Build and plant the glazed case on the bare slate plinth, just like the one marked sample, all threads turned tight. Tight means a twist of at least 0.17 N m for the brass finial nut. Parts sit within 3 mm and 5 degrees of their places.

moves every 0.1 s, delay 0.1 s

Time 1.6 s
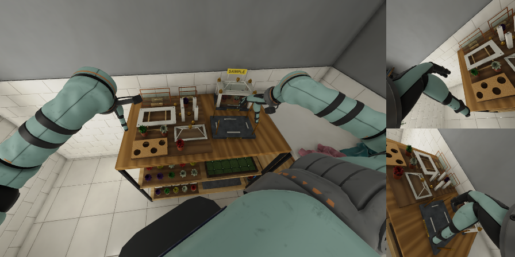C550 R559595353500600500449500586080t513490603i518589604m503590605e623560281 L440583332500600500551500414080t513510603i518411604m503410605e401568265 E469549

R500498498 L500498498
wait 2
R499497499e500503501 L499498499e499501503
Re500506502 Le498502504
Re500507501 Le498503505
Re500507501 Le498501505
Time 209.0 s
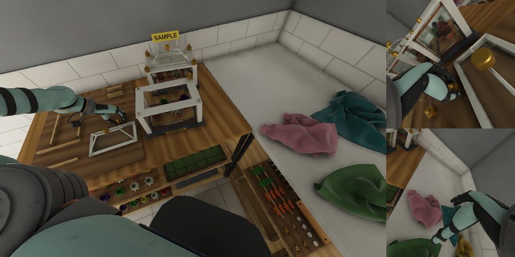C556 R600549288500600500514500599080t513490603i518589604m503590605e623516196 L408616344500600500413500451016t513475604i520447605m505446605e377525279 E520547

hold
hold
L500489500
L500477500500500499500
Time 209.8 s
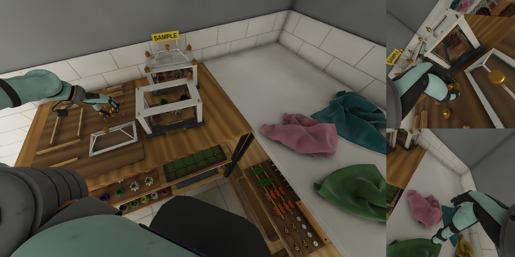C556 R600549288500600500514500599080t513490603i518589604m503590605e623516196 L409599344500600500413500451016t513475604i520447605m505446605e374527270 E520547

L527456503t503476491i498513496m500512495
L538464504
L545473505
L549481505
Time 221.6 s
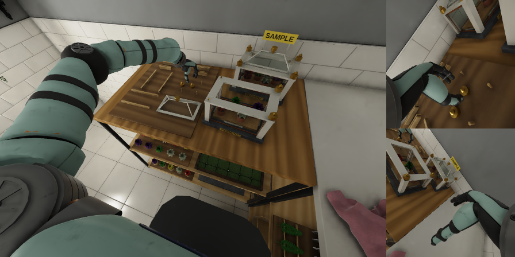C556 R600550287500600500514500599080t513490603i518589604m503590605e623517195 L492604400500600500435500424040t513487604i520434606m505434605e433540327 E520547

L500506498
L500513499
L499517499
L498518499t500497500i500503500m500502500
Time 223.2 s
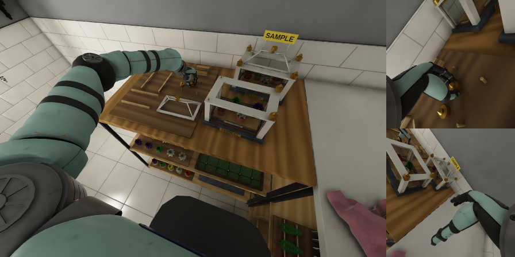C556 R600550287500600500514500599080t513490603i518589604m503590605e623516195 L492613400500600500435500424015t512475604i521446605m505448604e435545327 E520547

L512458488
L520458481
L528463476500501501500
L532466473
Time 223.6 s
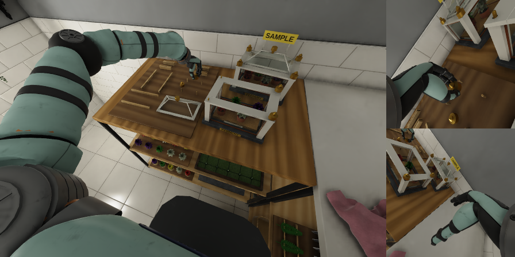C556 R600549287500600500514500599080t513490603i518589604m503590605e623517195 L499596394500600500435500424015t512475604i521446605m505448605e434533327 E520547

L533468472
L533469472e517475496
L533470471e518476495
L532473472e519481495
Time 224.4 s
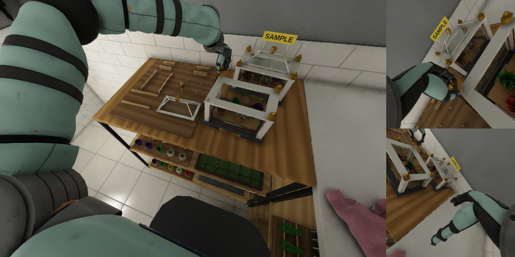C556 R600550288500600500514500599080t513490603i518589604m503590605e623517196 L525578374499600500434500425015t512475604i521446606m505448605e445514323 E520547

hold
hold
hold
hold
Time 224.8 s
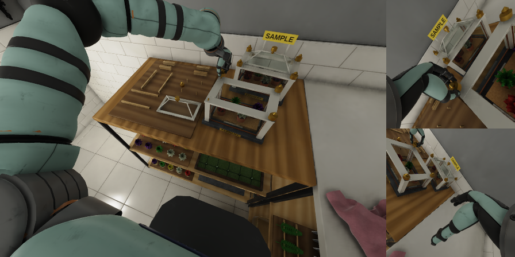C556 R600550288500600500514500599080t513490603i518589604m503590605e623516195 L525580374499600500434500425015t512475604i521446606m505448605e446515323 E520547

hold
hold
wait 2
L498501500t504476490i497516494
L497503501
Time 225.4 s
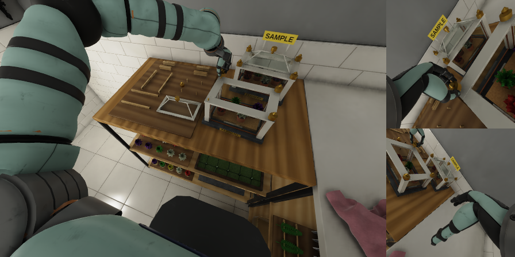C556 R600550288500600500514500599080t513490603i518589604m503590605e623516195 L525580374499600500434500425015t512475604i521446606m505448605e446515323 E520547

hold
hold
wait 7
L499499499
L499501499
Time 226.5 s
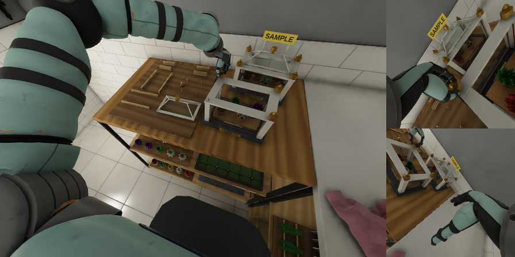C556 R600550288500600500514500599080t513490603i518589604m503590605e623516195 L525581374499600500434500425015t513475604i521446605m505448605e446516324 E520547

L499503499
L498503499
L498503499
hold
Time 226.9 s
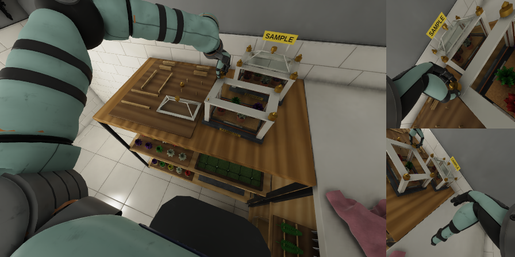C556 R600550288500600500514500599080t513490603i518589604m503590605e623516195 L524583374499600500434500425015t513475604i521446605m505448605e446517324 E520547

hold
hold
L499500499500522500500t502487496i498508498m500505498
L499500500500542501500t500499500i500500501m500501500
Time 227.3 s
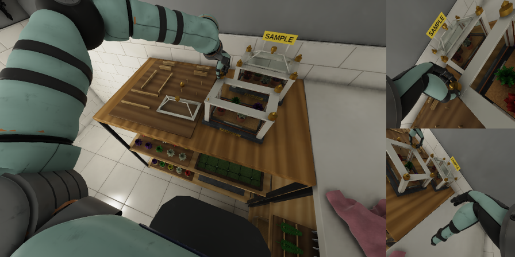C556 R600550288500600500514500599080t513490603i518589604m503590605e623517196 L525583374499600500430500428015t513475604i520446605m505448605e446517324 E520547

L498499500500531500500t500501500i500499500m500499500
L499498499500512499500t499501500i500499500m500498500
L499490499t499502500i500499499m500497500
L498480499500499500500t499499500i500501500m500499500
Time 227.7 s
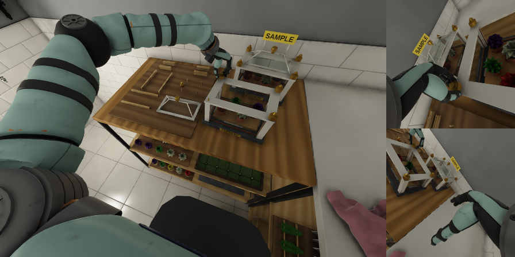C556 R600550288500600500514500599080t513490603i518589604m503590605e623516195 L525583374500600501409500458020t513477604i520444606m505447605e442528326 E520547

L493475502500495500500t500505500i500495499m500494500
L485475507500490500500t500509500i500490499m500489500
L480488512500486500500i500491499
L477503514500484500500m501493500e492493497
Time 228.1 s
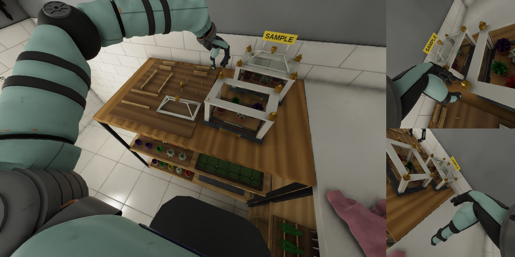C556 R600550288500600500514500599080t513490603i518589604m503590605e623517195 L521573377500600501414500449032t513483604i521438605m505439605e440523325 E520547

L476512514500483499500e492496498
L476515514500482500500e495498499
L476516514500482500500e497498499
L476516514500483500500
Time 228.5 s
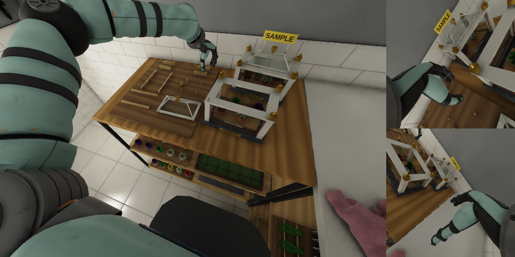C556 R600549287500600500514500599080t513490603i518589604m503590605e623516195 L510579384500600500431500428040t513487604i521434605m505434605e436520324 E520547

L476516514500483500500
L476517514500483500500
L476517514501483500500
L476517514501482500500
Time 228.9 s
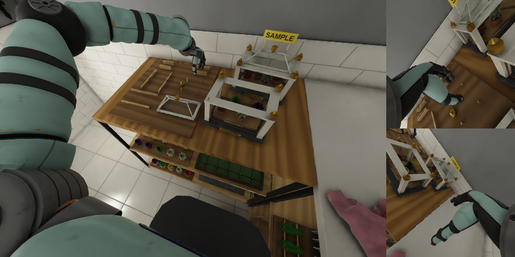C556 R600549287500600500514500599080t513490603i518589604m503590605e623516195 L500587390500600500452500412040t513487604i521434605m506434605e435520324 E520547

L476517513500482501500
L476516513500483501500
L477516514501483500500
L477517514501483500500
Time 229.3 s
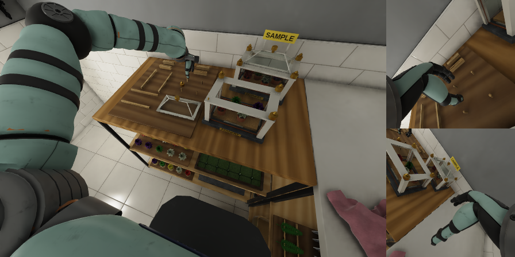C556 R600549287500600500514500599080t513490603i518589604m503590605e623516195 L489595397500600500478500402040t513487604i521434605m506434605e435522325 E520547

L477516513500484500500e510509503
L480514511500485500500e511509503
L484510508501488500500
L489506505501492500500
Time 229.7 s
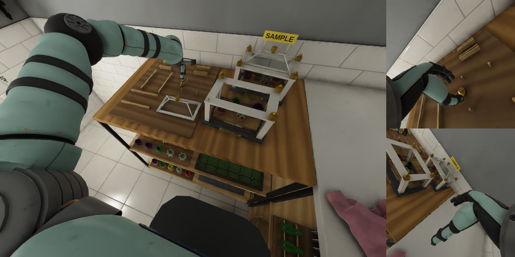C556 R600550287500600500514500599080t513490603i518589604m503590605e623516195 L480603403501600500502500400040t513487604i521434605m506434605e438526326 E520547

L494502503
L498500500500499501500
hold
hold
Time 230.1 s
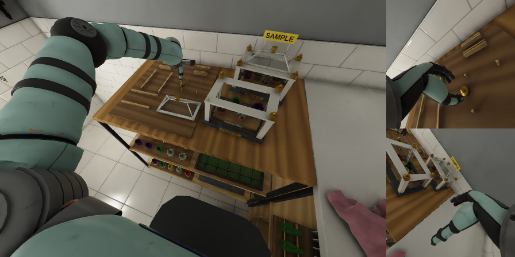C556 R600549287500600500514500599080t513490603i518589604m503590605e623516195 L479605404500600500507500400040t513487604i521434605m506434605e439528326 E520547

L499506498
L498514496
L498517496
L499518497t500497500i499502500m500502500
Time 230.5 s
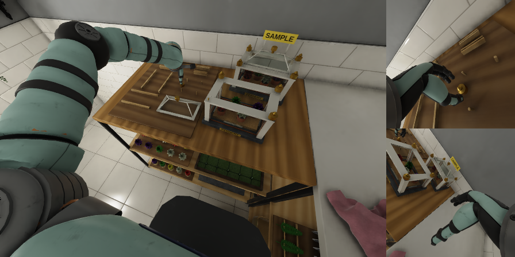C556 R600549287500600500514500599080t513490603i518589604m503590605e623517195 L478609404500600500507500400040t513487604i521434605m506434605e440530327 E520547

L500516497t500491500i499508500m500508500
L500511498t500488500i500512500m500512500
L499505498t500489500i500511500m500512500
Lt500501500i500499500m500499500
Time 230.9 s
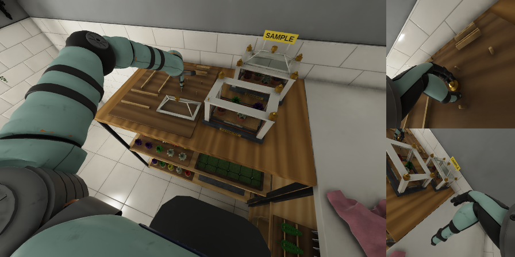C556 R600549287500600500514500599080t513490603i518589604m503590605e623516195 L478616403500600500507500400023t513478604i520442605m506443605e441534327 E520547

L499499499t501495498i499499499m500499498
Lt501486495i499503498m499503497
Lt502475491i499513497m499513496
Li499514497
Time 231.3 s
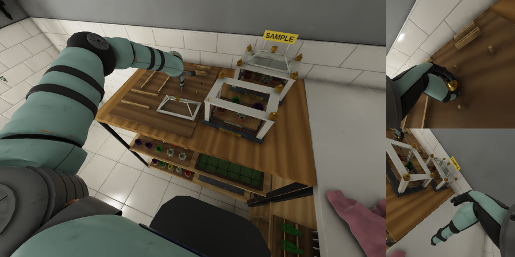C556 R600549287500600500514500599080t513490603i518589604m503590605e623517195 L478616403500600500507500400018t513474603i520442604m505444604e441534328 E520547

L500496498t501483494i498513497m500510497
L500489497t501487496i498510498m500507498
L501481494
L507476482e491482496
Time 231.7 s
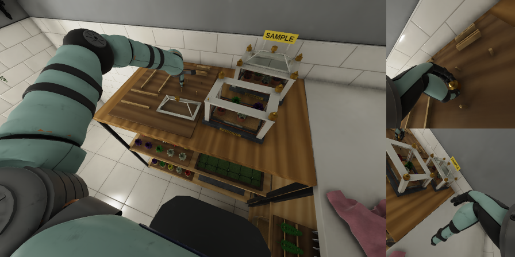C556 R600549287500600500514500599080t513490603i518589604m503590605e623516195 L478613402500600500507500400016t513474603i520444605m505446604e440533327 E520547

L514474470i499509497e490478495
L518474463t502483494i499510497m500507497
L520474460t502480492i499511496m500509496
L520474459t502477491i498512496m500510496
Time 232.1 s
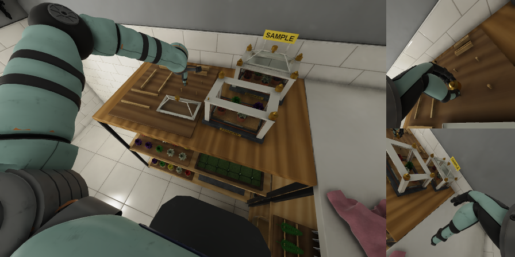C556 R600549287500600500514500599080t513490603i518589604m503590605e623517195 L485602389500600501507501400016t513474604i520444605m505446605e436522325 E520547

L520475459i498512496
L520475459t502476491i498514496m499511496
L519475459499500500500
L520475459e511476490
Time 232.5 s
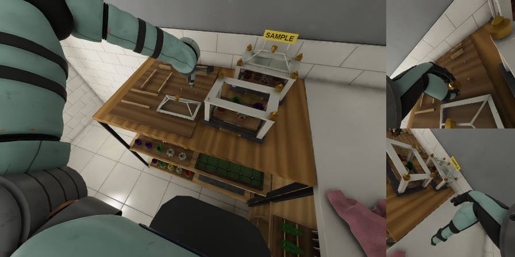C556 R600549287500600500514500599080t513490603i518589604m503590605e623516195 L494591372500600501507501400015t513473604i520444605m505447605e436511321 E520547

L520475459e514475489
L520475458
L520476459
L519480462
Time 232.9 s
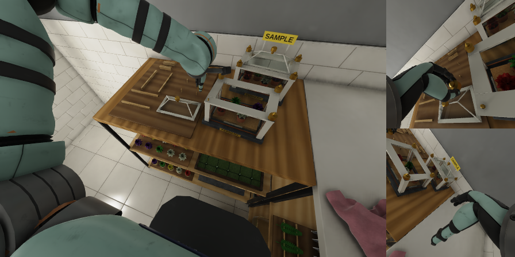C556 R600550288500600500514500599080t513490603i518589604m503590605e623516196 L504580352500600501507501400015t513473604i520444605m504447605e442498315 E520547

L516485466
L510498478
L503510491
L499509498t501484494i499511496m501508496
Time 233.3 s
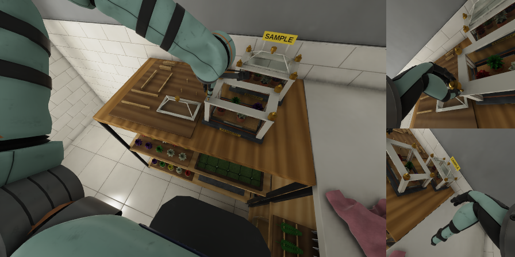C556 R600550288500600500514500599080t513490603i518589604m503590605e623516196 L509579343500600501507501400015t513473604i520444605m504447605e447494312 E520547

Lt500485495m501507497
Li498511497
Lt501483494i498510497
hold
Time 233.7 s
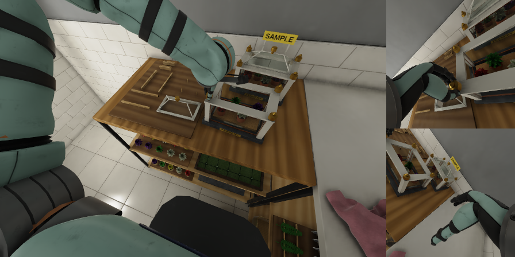C556 R600550288500600500514500599080t513490603i518589604m503590605e623516196 L509580342500600500507500400016t513475604i520445605m506447605e448495313 E520547

hold
hold
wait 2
L498501500
L497503500
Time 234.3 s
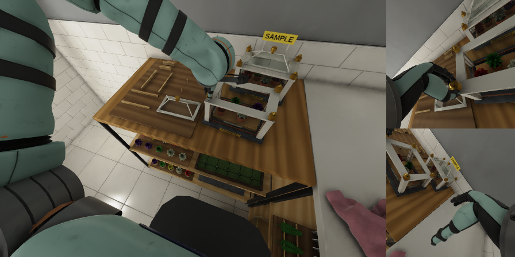C556 R600550288500600500514500599080t513490603i518589604m503590605e623516196 L509580342500600500507500400016t513475604i520445605m506447605e448495313 E520547

L497503500
L498503499
L499503499
L499503499
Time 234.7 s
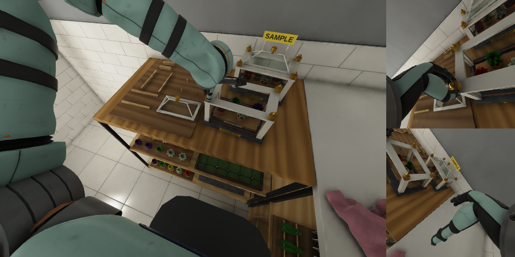C556 R600550288500600500514500599080t513490603i518589604m503590605e623516196 L509582342500600500507500400016t513475604i520445605m506447605e448497314 E520547

hold
L499500500t502481494m499508497
Lt503479492i498511496m499509496
Lt503476491i498512496m499510496
Lt503475490i498513496m500510495
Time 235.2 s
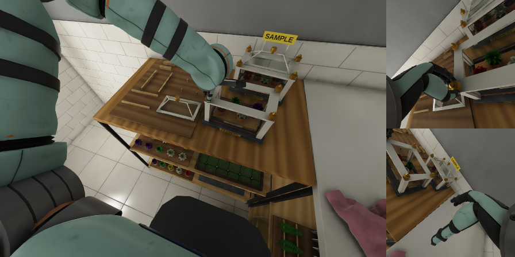C556 R600550288500600500514500599080t513490603i518589604m503590605e623516196 L509583343500600500507500400016t512475604i520445605m505447604e449497314 E520547

R500498499
R505497497 Lt504475490
R511496495
R517496492500501500500
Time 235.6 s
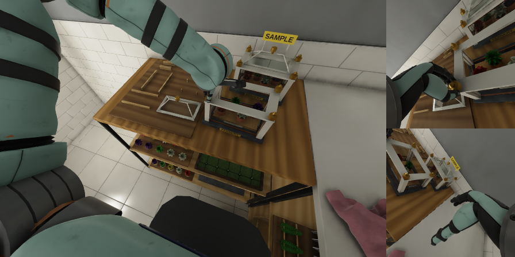C556 R602550287500600500514500599080t513490603i518589604m503590605e623517195 L509584343500600500507500400015t512475604i520445605m506447604e449497314 E520547

R522497490
R525498489500499501500e505518489
R525501488500498503500e506524491
R524505489500496504500e507528493
